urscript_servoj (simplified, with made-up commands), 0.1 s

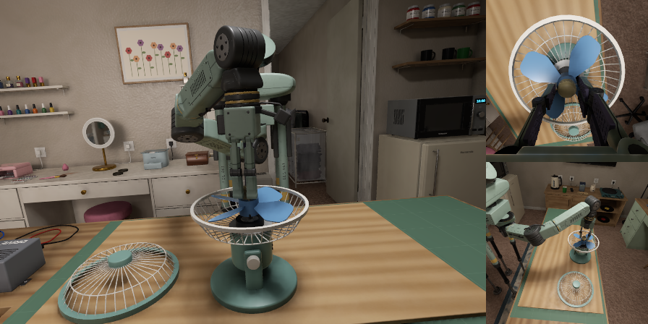R joints 36 110 -74 69 -75 111 -43, 795 16 219, -1 0 -100, 99 -13 -1, 40. Torso joints 574. Base. Camera 1278 48 366, -98 -8 -21, -7 100 -6
servoj([0.6242, 1.9253, -1.2959, 1.2124, -1.3139, 1.9459, -0.7523])
rq_move(170)
set_torso([0.574])
set_base([0.000, 0.000, 0.0000])

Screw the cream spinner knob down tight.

servoj([0.6185, 1.9037, -1.2651, 1.2109, -1.3394, 1.9666, -1.2094])
